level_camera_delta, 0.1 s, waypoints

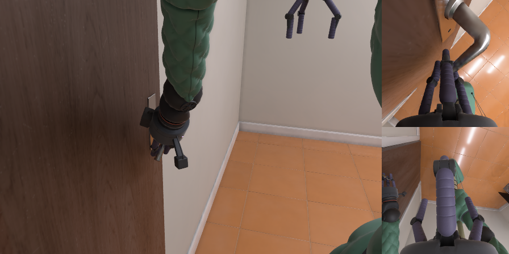R 286 113 820, 0 100 0, 87 0 49, 102. L -78 379 731, -26 79 55, 65 -28 71, 24. Camera 1338, 0 40 92, 100 -1 0

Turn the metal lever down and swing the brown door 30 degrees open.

R500500501500500500500 L584497453482514504476
